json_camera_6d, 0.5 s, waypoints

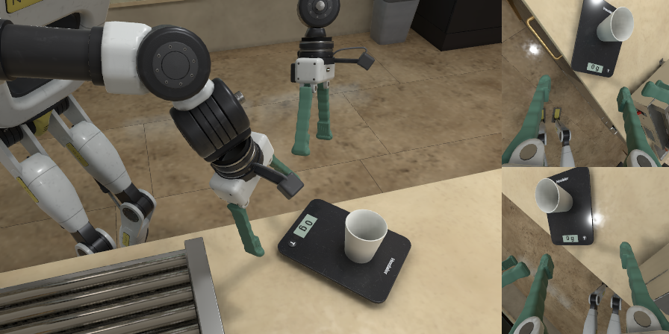R 36 75 699, 34 54 77, -46 81 -36, 124. L 124 -51 835, 1 96 29, -46 27 -85, 124. Camera 684, 0 -74 -67
{"right": {"position": [0.036, 0.075, 0.699], "rotation": [0.822, 0.227, -0.522, -0.456, 0.812, -0.364], "gripper": 0.124}, "left": {"position": [0.124, -0.051, 0.835], "rotation": [0.887, 0.125, -0.445, -0.462, 0.267, -0.845], "gripper": 0.124}}

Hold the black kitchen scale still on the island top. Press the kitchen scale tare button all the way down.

{"done": true}
